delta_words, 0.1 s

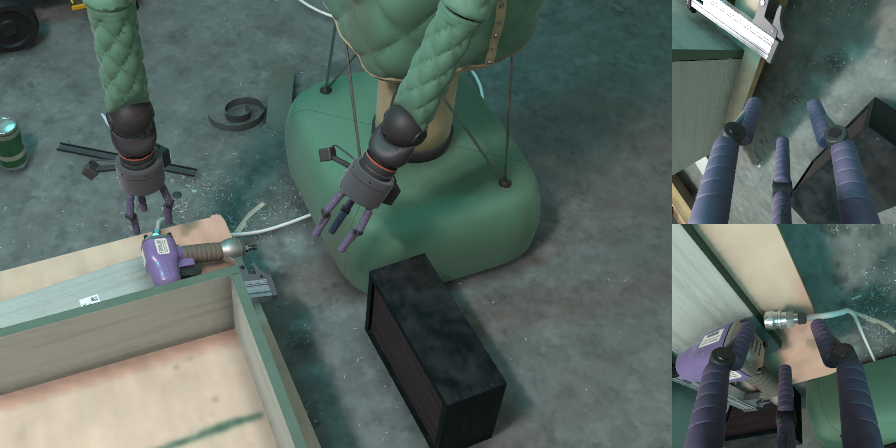R -310 1426 1264, 3 100 -7, -43 8 90, 58. L 30 1377 1190, -49 82 -30, 13 41 90, 48. Camera 1501, 2 75 66, 100 -3 0

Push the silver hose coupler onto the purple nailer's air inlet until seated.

R left 2 down 10 tipaway 3 tipleft 2 L right 0
